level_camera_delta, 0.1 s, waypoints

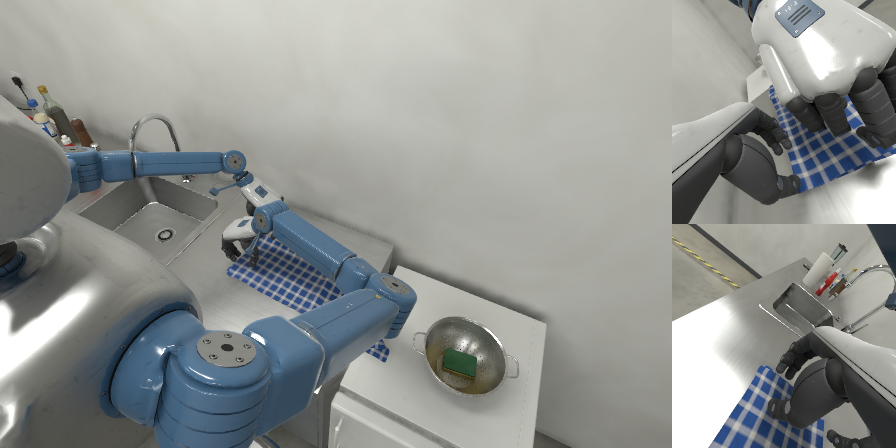R -281 1015 804, -1 100 0, -90 -1 45, 47, tips 21 32 177, 34 101 178, 9 101 178, -14 57 94, -31 55 85. L -221 1017 941, 0 100 -2, -89 1 45, 48, tips 21 -32 177, 34 -101 178, 9 -101 178, -14 -57 94, -30 -55 85. Camera 1149, 2 72 69, 100 -3 0

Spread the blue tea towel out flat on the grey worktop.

R496502502501501501501t500500500i500500500m500500500r500500499l500500500 L504502499501500500500t500500500i500499500m500499500r500500500l500500500
